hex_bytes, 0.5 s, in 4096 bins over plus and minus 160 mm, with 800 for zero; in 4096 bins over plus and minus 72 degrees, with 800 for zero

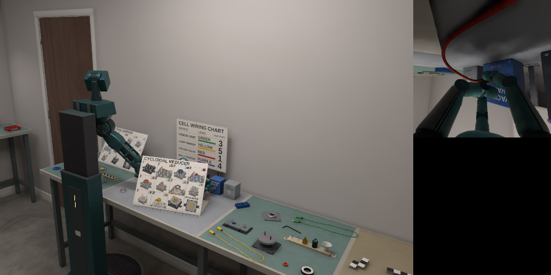R 50 900 1920, 80 59 13, 14 -40 90, 13, tips 0 22 125, 8 5 153, -11 7 153. Base. Camera 1805, 1 28 96, 100 -3 0

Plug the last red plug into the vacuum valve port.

800800800800800800CEF8008008008CC87C81572287B81F7FF8007FF
